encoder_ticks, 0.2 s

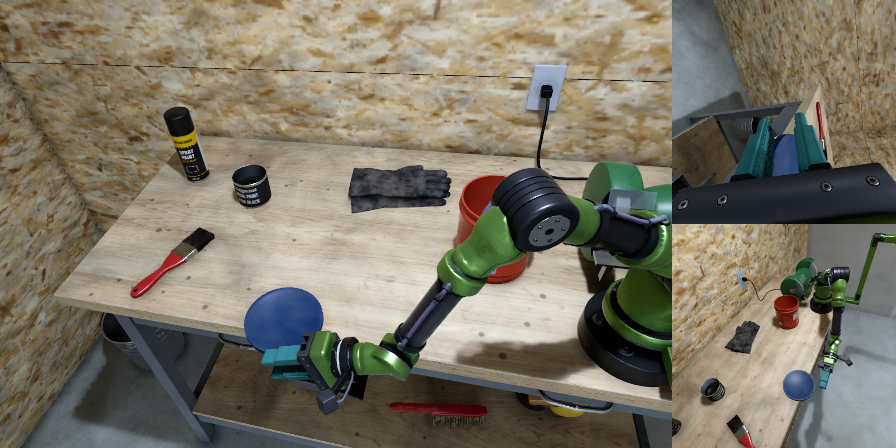R joints -26 54 -2 101 41 -54 100, 593 184 37, 94 5 -33, 33 -7 94, 26. Camera 336 543 737, 23 -70 -68, -97 -24 -8
1754,2659,2021,3196,2519,1429,3182,26

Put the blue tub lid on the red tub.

1706,2731,2012,3162,2654,1273,3210,26
